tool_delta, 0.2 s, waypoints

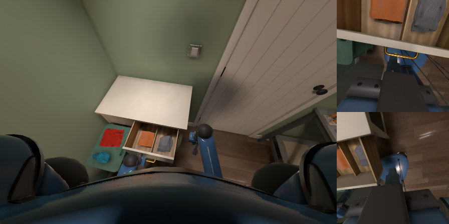R 167 726 219, -2 100 6, 98 3 -20, 0. L -185 848 131, 4 98 18, 98 0 -21, 0. Base. Head 1 58. Camera 1649, 0 85 53, 100 0 0

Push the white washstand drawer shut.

R500500500 L528500507500513500501 B500500500
